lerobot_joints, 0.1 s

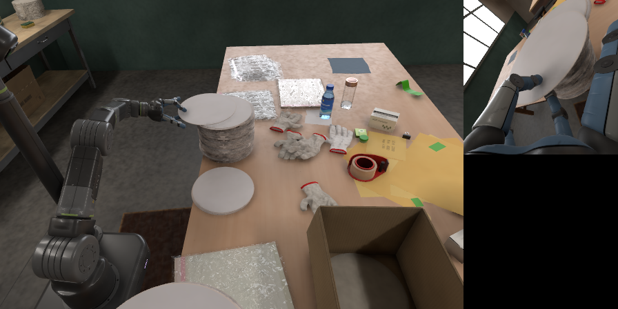R joints -86 53 18 63 87 -81 112, 188 693 221, 92 28 -26, -25 -8 -97, 0, tips 0 -7 145, 112 0 131, 0 6 146, -112 0 132. Camera 510 -374 914, -9 75 -66, 100 7 -5
{"j1.pos": -86.1, "j2.pos": 52.9, "j3.pos": 17.9, "j4.pos": 63.0, "j5.pos": 87.1, "j6.pos": -80.9, "j7.pos": 112.4, "grip.pos": 0, "thumb_x.pos": 0.0, "thumb_y.pos": -6.8, "thumb_z.pos": 145.1, "index_x.pos": 112.3, "index_y.pos": 0.0, "index_z.pos": 131.3, "middle_x.pos": 0.1, "middle_y.pos": 6.4, "middle_z.pos": 145.9, "ring_x.pos": -111.7, "ring_y.pos": 0.0, "ring_z.pos": 131.7}

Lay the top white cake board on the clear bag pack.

{"j1.pos": -87.0, "j2.pos": 51.0, "j3.pos": 18.7, "j4.pos": 63.0, "j5.pos": 87.9, "j6.pos": -82.5, "j7.pos": 110.6, "grip.pos": 0, "thumb_x.pos": 0.0, "thumb_y.pos": 16.9, "thumb_z.pos": 127.4, "index_x.pos": 105.3, "index_y.pos": 0.0, "index_z.pos": 136.8, "middle_x.pos": 0.1, "middle_y.pos": -27.8, "middle_z.pos": 116.2, "ring_x.pos": -105.9, "ring_y.pos": 0.0, "ring_z.pos": 136.6}
